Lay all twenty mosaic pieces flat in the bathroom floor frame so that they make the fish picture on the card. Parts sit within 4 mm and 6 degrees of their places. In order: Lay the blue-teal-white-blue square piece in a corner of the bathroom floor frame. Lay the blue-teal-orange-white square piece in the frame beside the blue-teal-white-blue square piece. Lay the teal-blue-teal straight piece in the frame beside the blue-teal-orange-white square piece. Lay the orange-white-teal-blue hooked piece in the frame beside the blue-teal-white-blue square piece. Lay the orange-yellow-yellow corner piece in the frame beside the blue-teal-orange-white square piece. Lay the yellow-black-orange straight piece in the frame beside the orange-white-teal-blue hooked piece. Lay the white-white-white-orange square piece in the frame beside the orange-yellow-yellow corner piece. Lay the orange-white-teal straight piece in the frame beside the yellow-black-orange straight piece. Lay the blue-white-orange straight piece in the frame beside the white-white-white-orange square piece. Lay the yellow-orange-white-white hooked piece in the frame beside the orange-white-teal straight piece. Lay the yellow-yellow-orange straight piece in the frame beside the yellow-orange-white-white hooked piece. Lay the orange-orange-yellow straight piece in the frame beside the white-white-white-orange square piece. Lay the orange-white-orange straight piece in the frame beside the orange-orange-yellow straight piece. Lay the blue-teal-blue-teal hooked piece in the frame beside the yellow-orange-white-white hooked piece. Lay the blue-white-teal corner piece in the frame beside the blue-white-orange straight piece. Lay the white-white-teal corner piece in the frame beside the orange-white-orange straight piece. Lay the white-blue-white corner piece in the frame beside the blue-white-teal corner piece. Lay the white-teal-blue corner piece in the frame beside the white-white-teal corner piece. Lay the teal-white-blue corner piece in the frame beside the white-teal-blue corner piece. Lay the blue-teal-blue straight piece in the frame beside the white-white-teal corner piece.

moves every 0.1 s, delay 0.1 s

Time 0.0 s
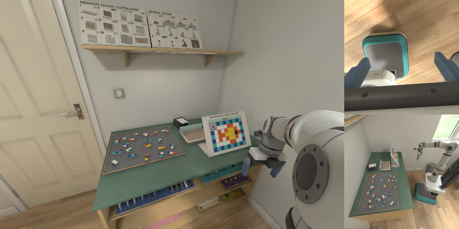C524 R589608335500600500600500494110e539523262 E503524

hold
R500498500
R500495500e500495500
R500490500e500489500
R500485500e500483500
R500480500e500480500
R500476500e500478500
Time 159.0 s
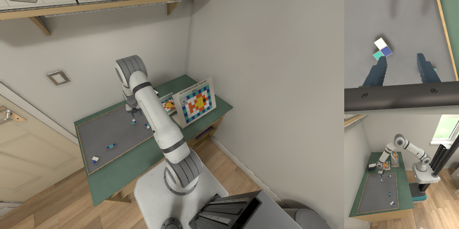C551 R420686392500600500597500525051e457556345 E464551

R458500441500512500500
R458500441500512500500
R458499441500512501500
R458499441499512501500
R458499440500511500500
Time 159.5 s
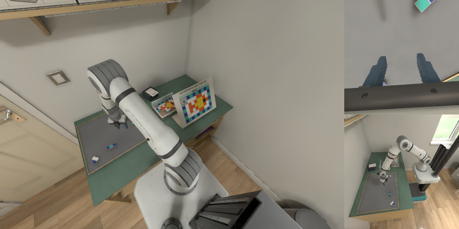C551 R398686362500600500600500504051e443553329 E464551

R458500440500511500500
R457500440500510500500
R457500441499510501500
R458501441499509501500
R459504443499509500500
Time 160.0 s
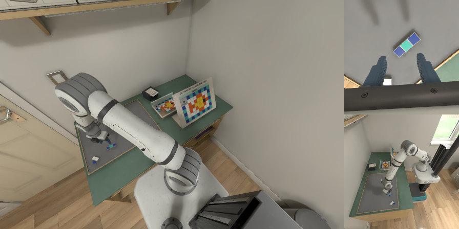C551 R376686332500600500599500486051e431555310 E464551

R464510449500507500500
R470516459500506500500
R482520474
R491520488499502501500
R498513497
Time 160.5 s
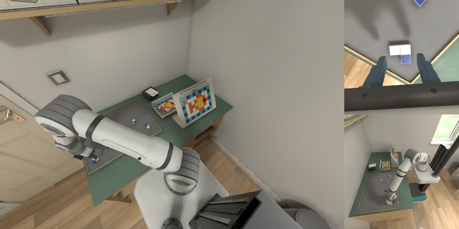C551 R364694314501600500597499477051e422564300 E464551

hold
R501499500500500500500
hold
R500500500
R500501500
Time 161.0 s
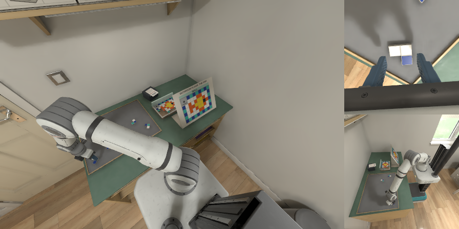C551 R364695314500600500597500477051e421565300 E464551

R499506500
R499511500500501500500
R499514500
R500512500
R500509500
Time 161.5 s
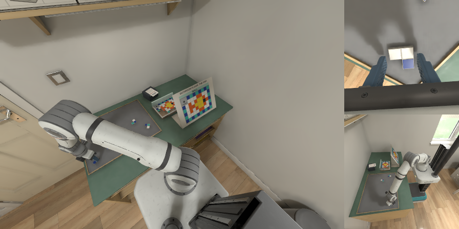C551 R363700314500600500597500476051e420569301 E464551

R500506500
hold
hold
R500500500500500500489
hold
hold
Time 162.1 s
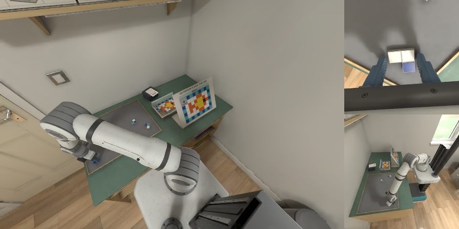C551 R363701314500600500597500476050e419570301 E464551

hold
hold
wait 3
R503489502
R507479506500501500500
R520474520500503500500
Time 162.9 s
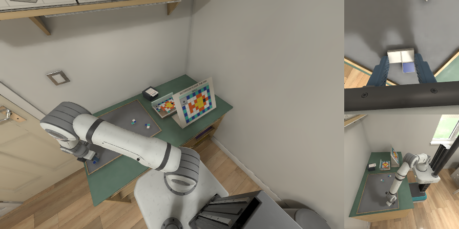C551 R364699314500600500597500476043e421566301 E464551

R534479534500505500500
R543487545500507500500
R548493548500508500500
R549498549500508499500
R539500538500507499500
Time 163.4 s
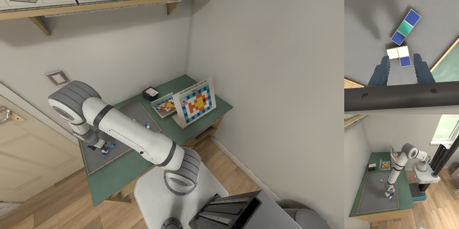C551 R383691333499600499594500466040e432556315 E464551

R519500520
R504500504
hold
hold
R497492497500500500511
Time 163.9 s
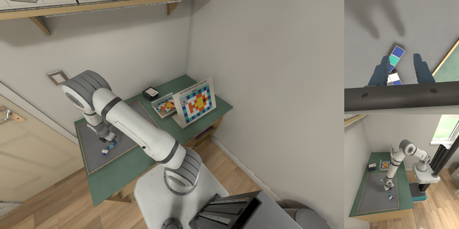C551 R390691341500600499592500461040e435555318 E464551

R491486491500499500500
R479487480500495500500
R469495471500491500500
R468507469500489500500
R474515474500491500500
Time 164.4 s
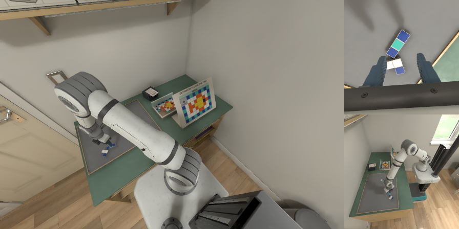C551 R381687332500600499595500469051e431555311 E464551

R485519485500494501500
R493517494500496501500
R499511499
hold
hold
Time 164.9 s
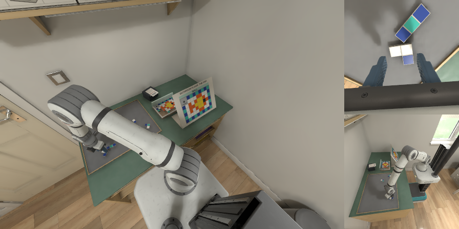C551 R375695326500600500597500477051e426561309 E464551

hold
R500502500500498500500
R500506499500496500500
R500509499500495500500
R500509500500496500500
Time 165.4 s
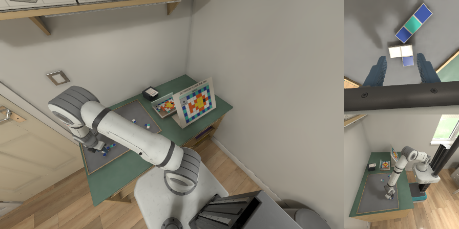C551 R375697326500600500598500482051e425562309 E464551

R500509500
R500509500
R500507500
R500505500
hold
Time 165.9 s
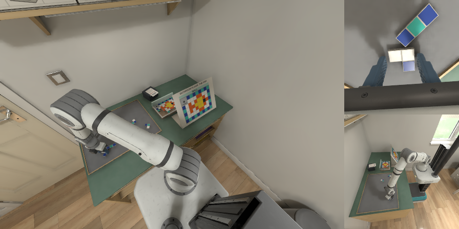C551 R375701326500600500599500484051e424565310 E464551

hold
R501500500500500500489
hold
hold
hold
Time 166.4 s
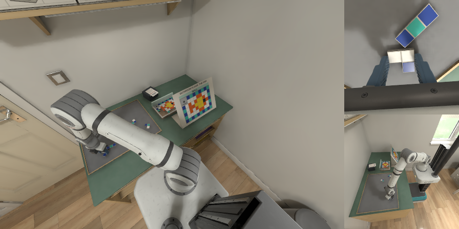C551 R375701326500600500599500484043e424566310 E464551

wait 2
R503488502
R508477508500502500500
R523473523500505500500
R538479538500507500500
R548488548500509500500
